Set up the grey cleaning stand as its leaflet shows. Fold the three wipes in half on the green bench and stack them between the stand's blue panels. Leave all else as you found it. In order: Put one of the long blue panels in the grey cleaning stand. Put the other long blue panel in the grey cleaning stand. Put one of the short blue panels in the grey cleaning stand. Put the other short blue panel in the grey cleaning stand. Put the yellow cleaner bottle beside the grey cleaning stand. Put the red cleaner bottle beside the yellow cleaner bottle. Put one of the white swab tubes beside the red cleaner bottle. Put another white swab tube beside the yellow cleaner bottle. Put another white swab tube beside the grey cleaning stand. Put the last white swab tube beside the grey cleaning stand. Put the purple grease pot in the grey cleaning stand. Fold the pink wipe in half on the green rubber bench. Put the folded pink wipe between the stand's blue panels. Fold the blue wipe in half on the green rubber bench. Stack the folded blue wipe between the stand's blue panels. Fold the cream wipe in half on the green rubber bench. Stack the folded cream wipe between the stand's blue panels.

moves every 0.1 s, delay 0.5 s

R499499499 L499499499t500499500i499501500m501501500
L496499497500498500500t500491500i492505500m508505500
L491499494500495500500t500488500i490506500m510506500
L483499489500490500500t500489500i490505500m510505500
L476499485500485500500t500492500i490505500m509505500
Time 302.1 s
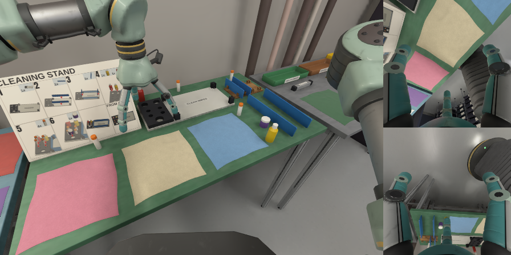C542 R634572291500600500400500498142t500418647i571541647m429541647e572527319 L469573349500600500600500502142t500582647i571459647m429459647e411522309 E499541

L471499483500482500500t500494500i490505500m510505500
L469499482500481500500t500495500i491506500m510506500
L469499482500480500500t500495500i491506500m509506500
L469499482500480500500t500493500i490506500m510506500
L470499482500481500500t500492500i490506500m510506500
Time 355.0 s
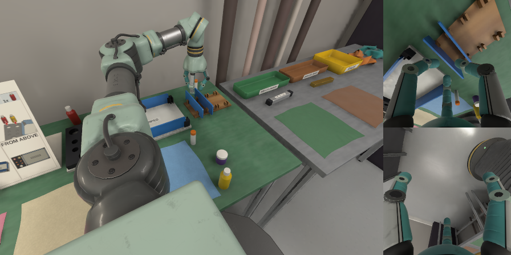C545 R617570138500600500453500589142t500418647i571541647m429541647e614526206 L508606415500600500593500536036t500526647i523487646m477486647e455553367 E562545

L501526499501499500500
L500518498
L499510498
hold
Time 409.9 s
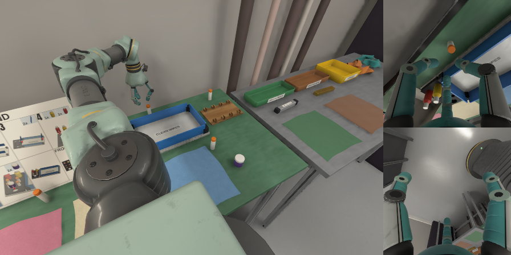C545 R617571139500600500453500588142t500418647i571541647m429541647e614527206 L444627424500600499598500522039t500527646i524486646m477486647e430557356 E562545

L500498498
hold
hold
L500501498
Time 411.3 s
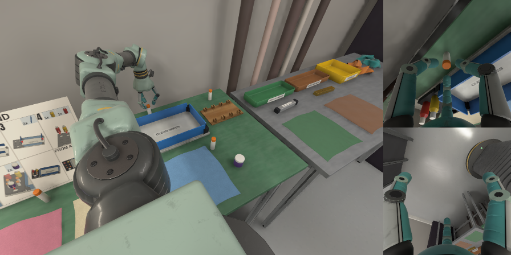C545 R617571139500600500453500588142t500418647i571541647m429541647e614527206 L447636427500600500598500521039t500527646i524486646m477486647e437558360 E562545

hold
Lt500495500i497502500m504503500
hold
Lt500495500i497502500m504503500
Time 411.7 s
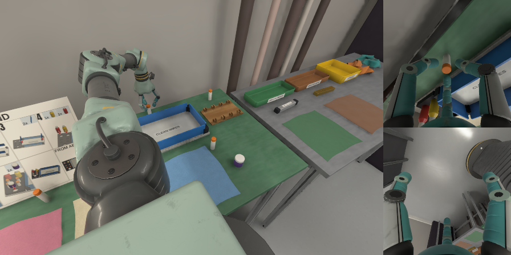C545 R617571139500600500453500588142t500418647i571541647m429541647e614527206 L447639428500600500598500521039t500527646i524486646m477486647e438558360 E562545

Lt500495500i496502500m504502500
Lt500495500m504502500
Lt500495500i496502500m504502500
Lt500495500i496502500m504503500
Lt500495500m504503500
Lt500495500i496502500m504503500
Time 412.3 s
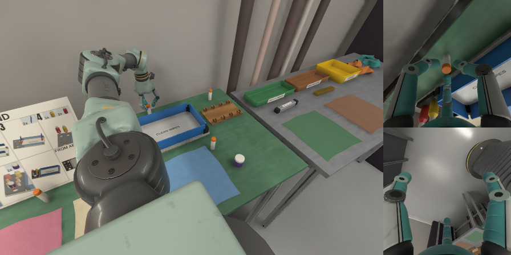C545 R617571139500600500453500588142t500418647i571541647m429541647e614527206 L447639428500600500598500521028t500521646i521488646m481489647e438558360 E562545

Lt500501500i496502500m501500500
Lt500497498i496503498m505503497
Lt500492496i491505495m511506494
hold
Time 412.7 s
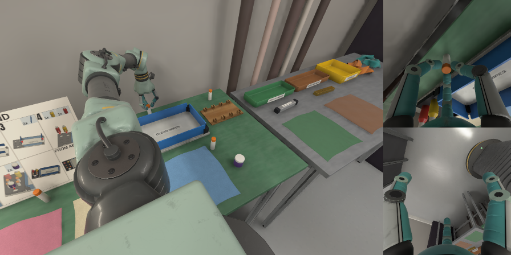C545 R617571139500600500453500588142t500418647i571541647m429541647e614527206 L447639428500600500598500521018t500515647i516490646m485492647e438558360 E562545

Lm510505495
hold
Lt500494497
hold
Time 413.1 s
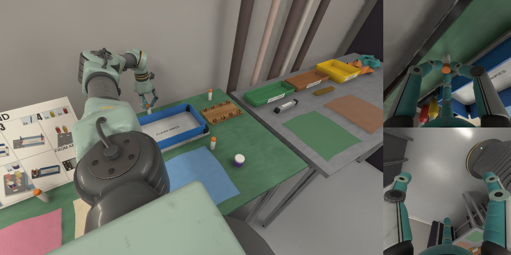C545 R617571139500600500453500588142t500418647i571541647m429541647e614527206 L447638428500600500598500521016t500514646i515491647m486492647e438558360 E562545

hold
L499491498
L499482498
L500471498
L500465497
L500461492500499500500e487501493
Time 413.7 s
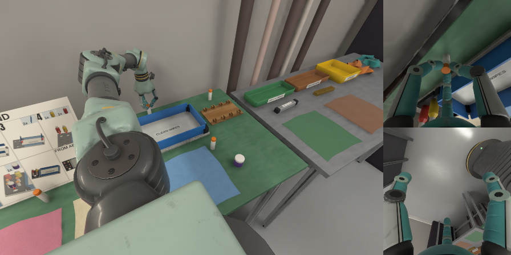C545 R617571139500600500453500588142t500418647i571541647m429541647e614527206 L447639428500600500598500521015t500513646i515491646m487492646e438558360 E562545

L499461486499497500500
L497468472499494500500t500493496i490506494m510506494
L495477460500493501500t500492496i488506494m512507493
L493487449500492501500t500490495i487507493m513508492
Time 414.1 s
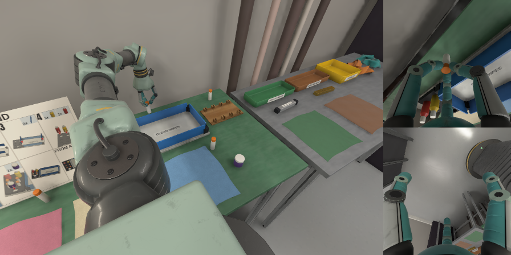C545 R617571138500600500453500588142t500418647i571541647m429541647e614527206 L447631427500600500598500520015t500513646i515491646m487492646e435557359 E562545

L492493445500491500500m513507493e458508462
L490497443500491499500e461509461
L489498444500491499500e464510459
L486498446499491500500e469506461
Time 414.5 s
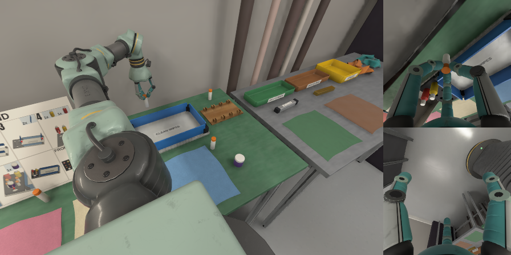C545 R617570138500600500453500589142t500418647i571541647m429541647e614526206 L446619419500600500597500526014t500513646i515492646m487493646e424558352 E562545

L483498450499492500500e473506462
L479499457499493500500
L475500463
L471501467
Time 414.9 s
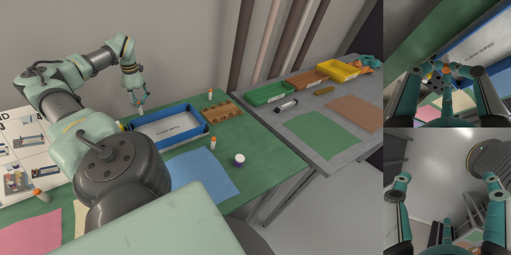C545 R617570139500600500453500589142t500418647i571541647m429541647e614526206 L443617400500600501593500536014t500513646i515492646m487493646e410560337 E562545

L469501468e483501465
L469503470e485504465
L470504473
L472506478500499500500
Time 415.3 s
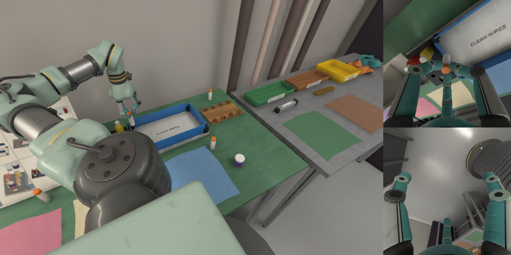C545 R617570139500600500453500588142t500418647i571541647m429541647e614526206 L436618385500600501590500545014t500513646i515492646m487493646e400562324 E562545

L475508482
L479511486
L482514489
L487515492
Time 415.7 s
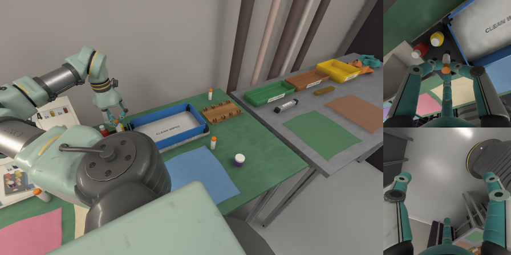C545 R617570139500600500453500589142t500418647i571541647m429541647e614526207 L425619374500600500590500545014t500513646i515492646m487493646e394563311 E562545

L491513494
L495507497
hold
hold
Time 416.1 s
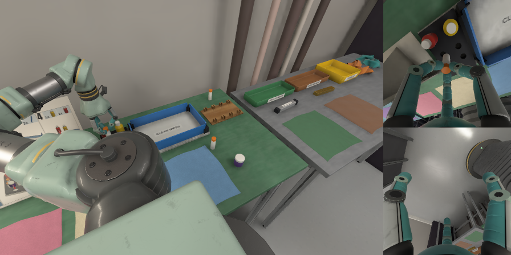C545 R617570139500600500453500589142t500418647i571541647m429541647e614527207 L416624369500600500589500545014t500513646i515492646m487493646e392564303 E562545

L500499499
hold
hold
L500500498
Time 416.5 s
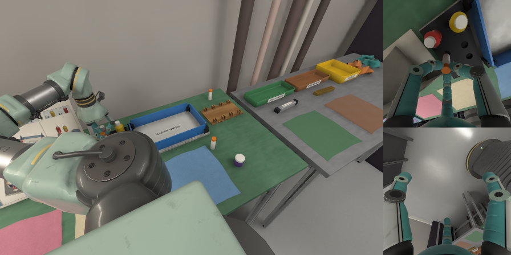C545 R617570139500600500453500588142t500418647i571541647m429541647e614527207 L415627368500600500589500545014t500513646i515492646m487493646e392566302 E562545

L500502498e501507500
L501505498e501508500
L501507498
L501507498
L500506499
L500505499
L499504499
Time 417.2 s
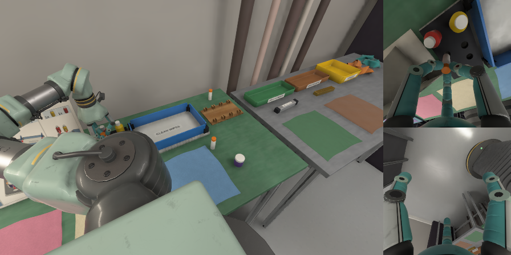C545 R617570139500600500453500588142t500418647i571541647m429541647e614527207 L415628368500600500589500545014t500513646i515492646m487493646e392567301 E562545

L499504499
L499504499
L500503499
L500502499
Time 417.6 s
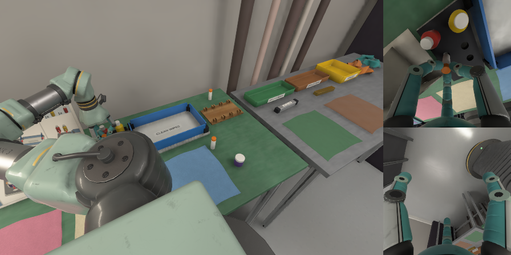C545 R617570139500600500453500589142t500418647i571541647m429541647e614526207 L415630368500600500589500545014t500513646i515492646m487493646e392569301 E562545

L500501499
hold
hold
hold
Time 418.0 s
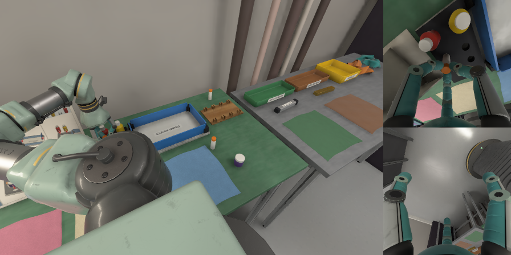C545 R617570139500600500453500588142t500418647i571541647m429541647e614526207 L415632368500600500589500545014t500513646i515492646m487493646e392570301 E562545

hold
L499500498
hold
L499502498
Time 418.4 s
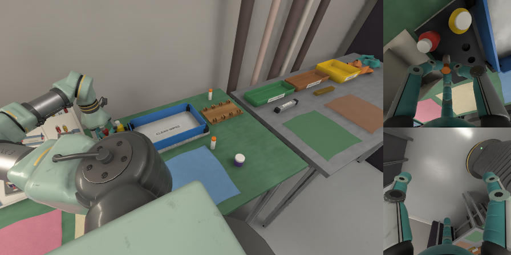C545 R617570139500600500453500588142t500418647i571541647m429541647e614526207 L415633368500600500589500545014t500513646i515492646m487493646e392570301 E562545

L500503499
L500504499t500494498i490504496m508505496
L500504499
hold
L499502499t500494497i491504495
Lt500493497i490505495m510505495
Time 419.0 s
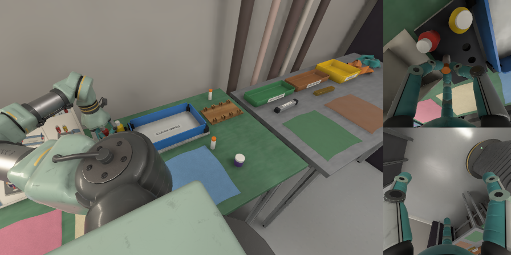C545 R617570139500600500453500588142t500418647i571541647m429541647e614526207 L415634368500600500589500545014t500513646i515492646m487493646e392570301 E562545

Lt500492496i489506494m511506494
Lt500491495i488507493m512507493
Li487507493m513507493
hold
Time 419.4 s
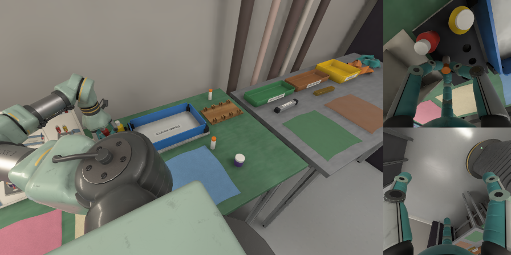C545 R617570139500600500453500588142t500418647i571541647m429541647e614526207 L415635368500600500589500545014t500513646i515491646m486493646e392571301 E562545

Lt500493497i490505495m510505495
L499499499t500498499i497502498m503502498
Lt500501500i501500500m499500500
Lt500502500i502499500m498499500
Lt500503500i502498500m497498500
Lt500504500i503498500m497498500
Lt500511500i508495500m492495500
Li506497500
Li504498501
hold
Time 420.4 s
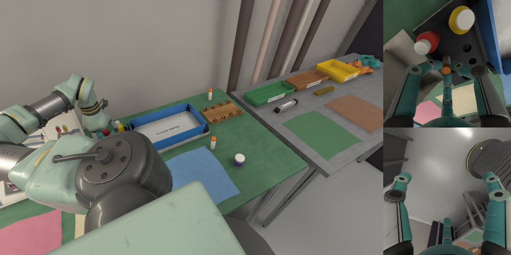C545 R617570139500600500453500588142t500418647i571541647m429541647e614526207 L415635368500600500589500545019t500516646i517490646m484492646e392571301 E562545

hold
L500491499
L500484499m500499500
L501477499
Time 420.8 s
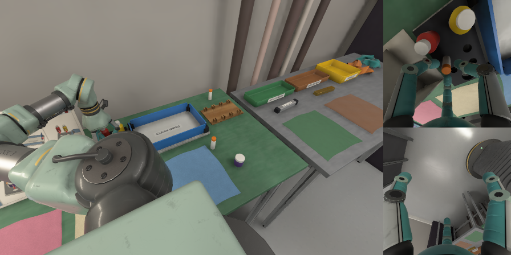C545 R617570139500600500453500588142t500418647i571541647m429541647e614526207 L415636368500600500589500545037t500526646i523486646m477487646e392571301 E562545

L506475500
L523476503
L541480506500501499500
L553488507e509500529
L555494506e512506532
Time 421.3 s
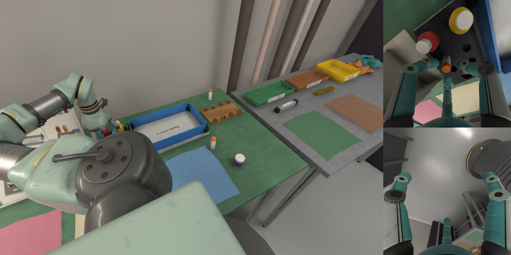C545 R617570139500600500453500588142t500418647i571541647m429541647e614526207 L415631368500600500589500545038t500526646i523486647m476487646e392568301 E562545

L556498505e514511533
L557499503e517510536
L558499502e520508539
L560499500e523506541
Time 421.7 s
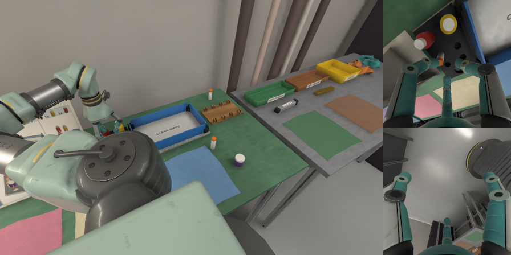C545 R617570139500600500453500589142t500418647i571541647m429541647e615526207 L425625369500600500589500545038t500526646i523486647m476486646e394565308 E562545

L561499500e527506543
L562499500e530504544
L561499499e535503545
L561499498
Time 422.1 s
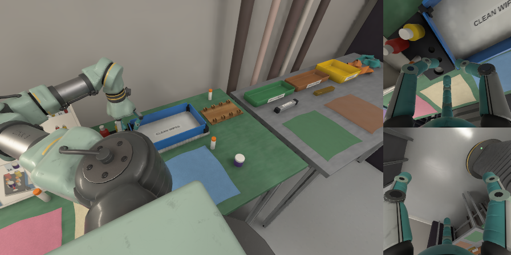C545 R617570139500600500453500588142t500418647i571541647m429541647e614526206 L445625371500600500589500545038t500526646i523486647m476486646e399568320 E562545

L560499498
L559500498
L557500497
L555500497
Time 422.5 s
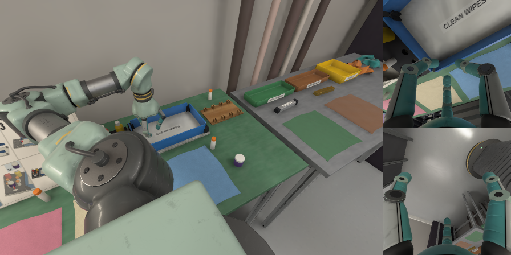C545 R617570139500600500453500588142t500418647i571541647m429541647e614526206 L467625372500600500589500545038t500526646i523486647m476486646e409570335 E562545

L552500497
L549501498
L545502498
L542502498
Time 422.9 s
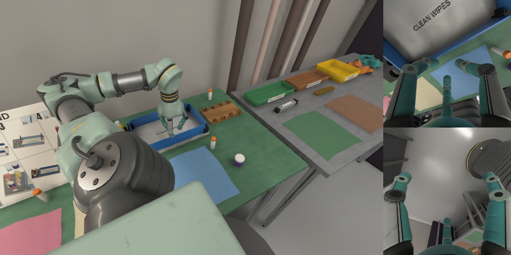C545 R617570139500600500453500588142t500418647i571541647m429541647e614526206 L488625371500600500589500545038t500526646i523486647m476486646e424566350 E562545

L537502498
L533504499
L526511499
L519518500
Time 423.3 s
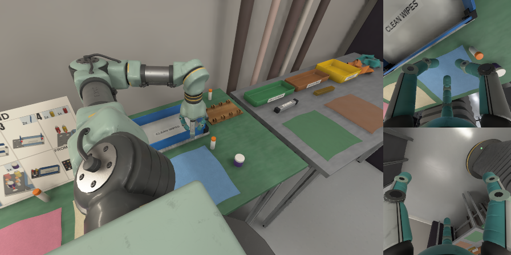C545 R617570139500600500453500588142t500418647i571541647m429541647e614526206 L507626371500600500589500545038t500526646i523486647m476486646e440558361 E562545

L510522499
L503521499e511506504
L499516499e506508502
L499510499e504507502
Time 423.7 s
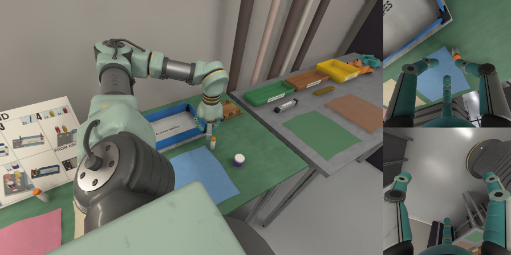C545 R617570139500600500453500588142t500418647i571541647m429541647e614526206 L520628370500600500589500545038t500526646i523486647m476486646e453552367 E562545

L499504500e503504501
hold
L499499499
hold
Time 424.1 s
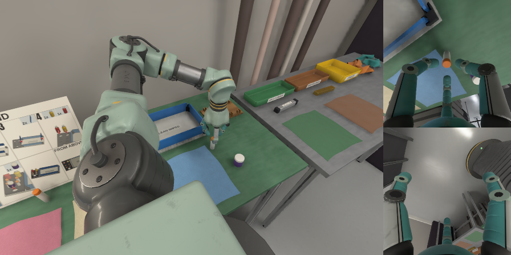C545 R617570139500600500453500588142t500418647i571541647m429541647e614526206 L524636370500600500589500545038t500526646i523486647m476486646e458553368 E562545

hold
Lt500496500i496503500m504502500
hold
Li496503500
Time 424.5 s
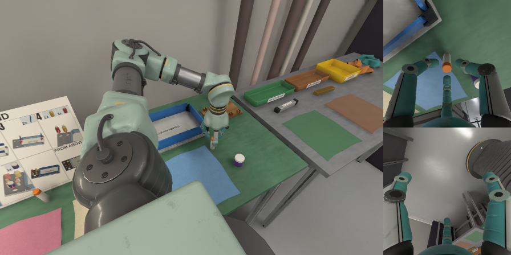C545 R617570139500600500453500589142t500418647i571541647m429541647e614526206 L524638371500600500589500545038t500526646i523486647m476486646e458554368 E562545

Lt500496501i495502500m504502500
Li495502500m504502500
Lt500496500i495502500m504502500
Lt500494500i495503500m504502500
Li496503500m504502500
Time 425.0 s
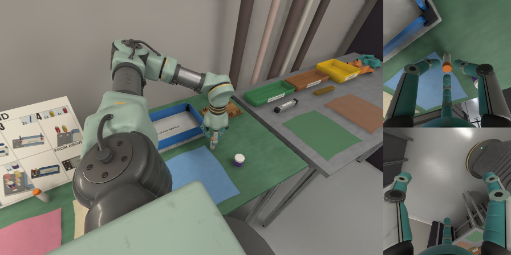C545 R617570139500600500453500588142t500418647i571541647m429541647e614526206 L524638371500600500589500545030t500523646i520489647m480488646e458554368 E562545

Lt500497500i500501500m504503500
Li499501499m500501500
Lt500495497i493504496m505503497
Lt500491496i488507494m509505495
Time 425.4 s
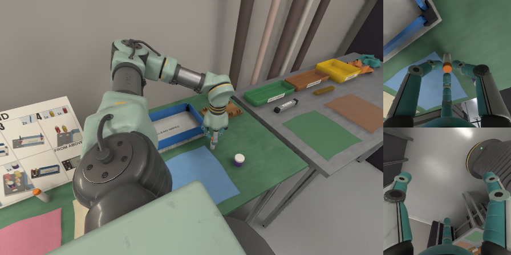C545 R617570139500600500453500588142t500418647i571541647m429541647e614526206 L524638371500600500589500545020t500518647i514491647m484490646e458554368 E562545

hold
Li490506495
Lm509505495
hold
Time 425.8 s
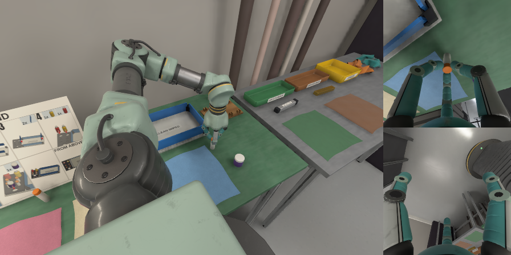C545 R617570139500600500453500588142t500418647i571541647m429541647e614526206 L524638371500600500589500545016t500516647i514492647m485491647e458554368 E562545

hold
L500490499
L500481499
L500471499
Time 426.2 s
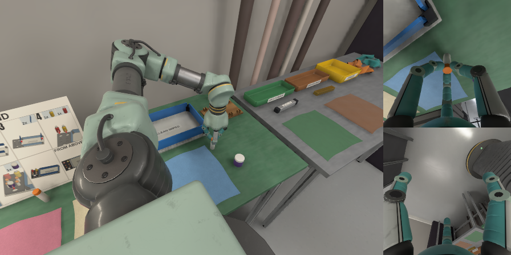C545 R617570139500600500453500588142t500418647i571541647m429541647e614526206 L524638371500600500589500545015t500515647i512492646m486492646e458554368 E562545

L496467499
L485466499
L471469499
L454473499
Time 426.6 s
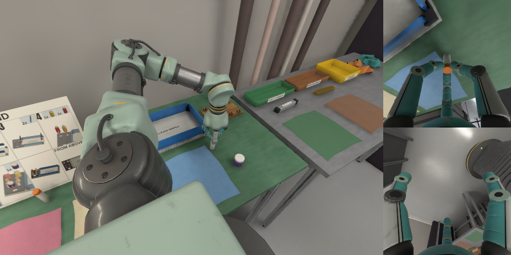C545 R617570139500600500453500588142t500418647i571541647m429541647e614526206 L524634371501600500589500545014t500515647i512492646m486492646e457553368 E562545

L443478499t500491496i489507494m510506495
L439484500t500490495i488507493m511507494
L440490501t500489494i486508492m513507493
L440495501t500489495e455518468
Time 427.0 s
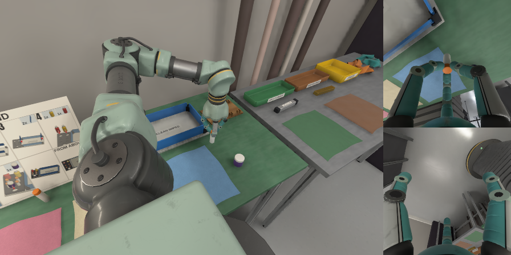C545 R616570139500600500453500588142t500418647i571541647m429541647e613526206 L520624371501600500589499545014t500515647i512492646m486492646e450553366 E562545

L440498501e456516465
L438499502t500493497i491506495m509505496e458513462
L436499503e460508460
L434498503e463503459
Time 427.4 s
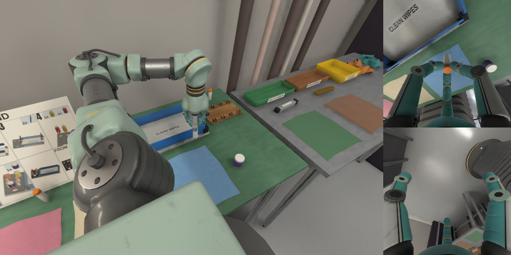C545 R617570139500600500453500589142t500418647i571541647m429541647e614526206 L500618371501600500589499545014t500515646i512492646m486492646e430560356 E562545

L434499503e466499459
L435499502e470497460
L438499502e475495463
L442498502e479495466
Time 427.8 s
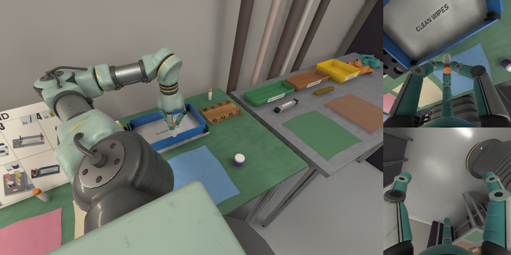C545 R617570139500600500453500588142t500418647i571541647m429541647e614526206 L478618372501600500589499545014t500515646i512492646m486491646e414566342 E562545

L446498502
L452498501
L459499500
L468500499
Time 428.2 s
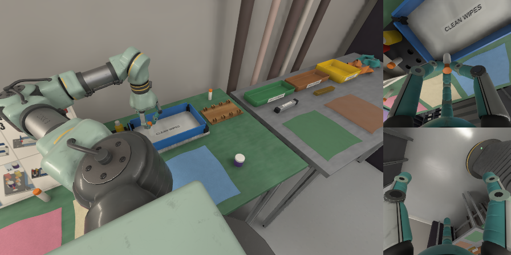C545 R617570139500600500453500589142t500418647i571541647m429541647e614526206 L452618374501600500589499545014t500515646i512492646m486491646e402565327 E562545

L474503498e495502488
L481511497500500501500
L484519497
L489521498
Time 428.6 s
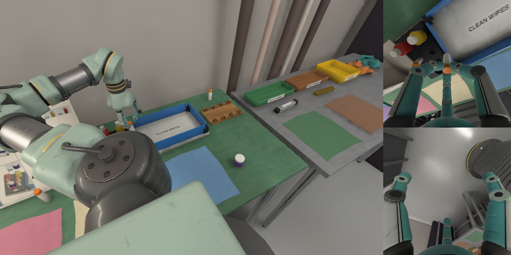C545 R617571139500600500453500588142t500418647i571541647m429541647e614527206 L437618375501600500589499545014t500515646i512492646m486491646e397563317 E562545

L493517498
L497509498
L499503498
hold
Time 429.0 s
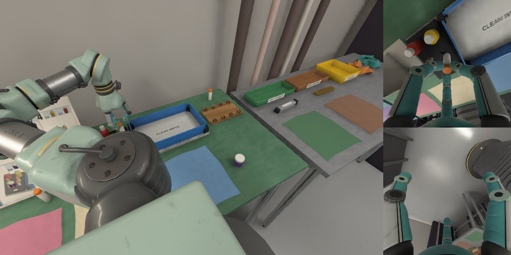C545 R617570139500600500453500588142t500418647i571541647m429541647e614527207 L429623375500600500589500545014t500515646i512492646m486491646e395564313 E562545

hold
hold
L500501499
L499503500499499499500
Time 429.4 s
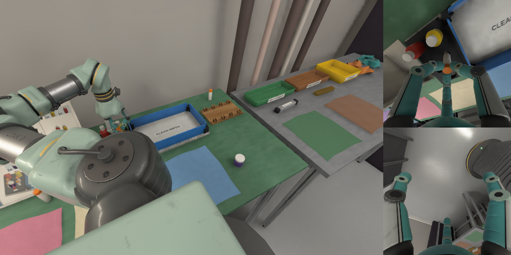C545 R617570139500600500453500588142t500418647i571541647m429541647e614526206 L428627374500600500589500545014t500515646i512492646m486491646e395566312 E562545

L499505500498499499500
L499506500497500499500
L500507500
L500507500i491505496m510506495
L500505499
L499504499
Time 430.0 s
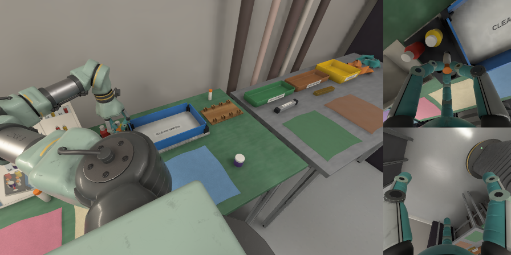C545 R617570139500600500453500588142t500418647i571541647m429541647e614527207 L428628375500600499589500545014t500515646i512492646m486491646e395567313 E562545

L499504498
L499503498
L500502499
L500500499
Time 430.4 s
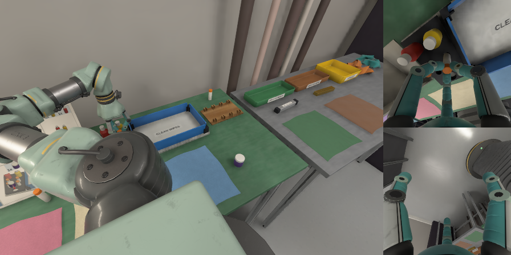C545 R617570139500600500453500588142t500418647i571541647m429541647e614527206 L428631375501600497589501545014t500515646i513492647m486491646e396568314 E562545

hold
hold
hold
L499500499
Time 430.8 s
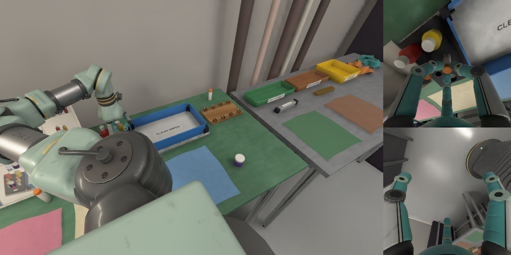C545 R617570139500600500453500588142t500418647i571541647m429541647e614526206 L427633375501600497589501545015t500515646i513492647m486491646e396568314 E562545

Le501505500
L499502499
L500502499
L500504498
L500503498
L500503498
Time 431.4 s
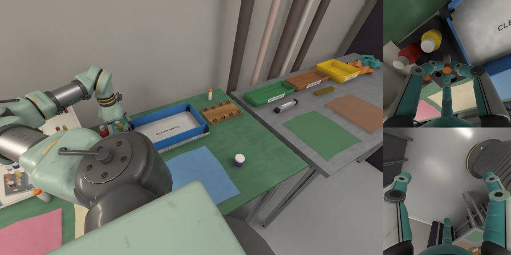C545 R617570139500600500453500588142t500418647i571541647m429541647e614526206 L428633375501600497589501545015t500515646i513492647m486491646e396569314 E562545

hold
L499500499
hold
hold
